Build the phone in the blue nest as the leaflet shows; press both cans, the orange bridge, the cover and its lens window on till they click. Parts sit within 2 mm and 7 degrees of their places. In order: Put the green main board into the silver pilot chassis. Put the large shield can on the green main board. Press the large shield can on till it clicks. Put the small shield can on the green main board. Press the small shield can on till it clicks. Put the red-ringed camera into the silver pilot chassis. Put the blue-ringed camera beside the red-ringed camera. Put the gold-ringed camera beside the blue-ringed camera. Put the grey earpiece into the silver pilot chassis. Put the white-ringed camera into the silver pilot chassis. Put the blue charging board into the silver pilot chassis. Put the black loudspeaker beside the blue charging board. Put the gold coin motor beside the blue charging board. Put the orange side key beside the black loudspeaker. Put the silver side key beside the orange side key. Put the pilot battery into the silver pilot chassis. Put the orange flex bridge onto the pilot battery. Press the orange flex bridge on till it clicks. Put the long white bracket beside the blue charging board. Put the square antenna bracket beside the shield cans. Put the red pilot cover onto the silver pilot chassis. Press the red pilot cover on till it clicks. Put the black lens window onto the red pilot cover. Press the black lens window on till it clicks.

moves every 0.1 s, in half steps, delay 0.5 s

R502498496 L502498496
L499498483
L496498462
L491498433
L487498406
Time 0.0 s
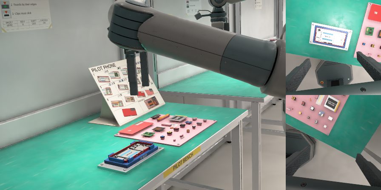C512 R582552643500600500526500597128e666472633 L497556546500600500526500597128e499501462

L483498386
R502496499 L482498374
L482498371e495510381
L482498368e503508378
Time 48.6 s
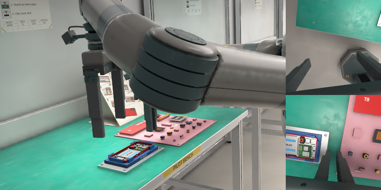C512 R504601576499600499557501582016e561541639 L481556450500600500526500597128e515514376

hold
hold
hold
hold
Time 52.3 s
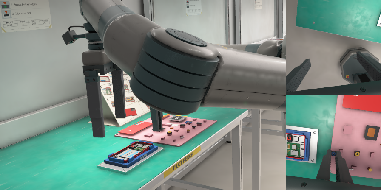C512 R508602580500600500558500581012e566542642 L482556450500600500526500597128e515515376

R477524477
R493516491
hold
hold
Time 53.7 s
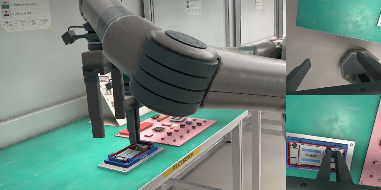C512 R488606560500600500557500582012e545543623 L481556449500600500526500597128e515515376

R503512500
R503514500
R503512500
hold
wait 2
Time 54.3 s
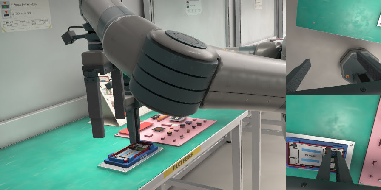C512 R488606561500600500557500582012e546543623 L481556449500600500526500597128e515515376

hold
R503498500500498500504
hold
hold
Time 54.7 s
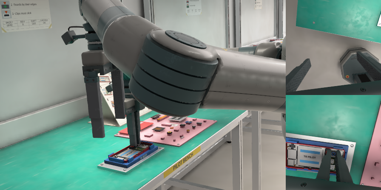C512 R488608560500600500557500582012e546544623 L481556449500600500526500597128e515515376

hold
R501492502
R501482502
R509470508
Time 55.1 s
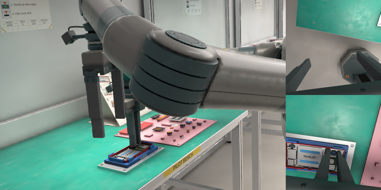C512 R488608560500600500557500582016e546544623 L481556449500600500526500597128e515515376

R522460521
R540460545
R562470571e561482567
R579484590
R588492598
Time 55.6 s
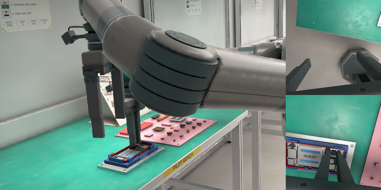C512 R488608561501600500557500582016e546544623 L481556449500600500526500597128e515515376

R591498602500500500510
R591498602
R588504598
R583512592
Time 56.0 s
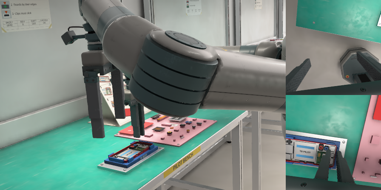C512 R494602566500600500557500582016e551541629 L481556449500600500526500597128e515515376

R570526575
R547536550
R526534526e527508512
Re507504502
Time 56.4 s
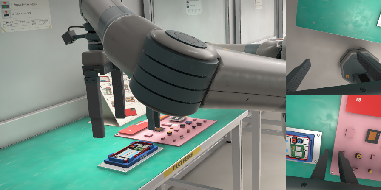C512 R508601583499600500557500582026e568541644 L481556450500600500526500597128e515515376

hold
hold
hold
hold
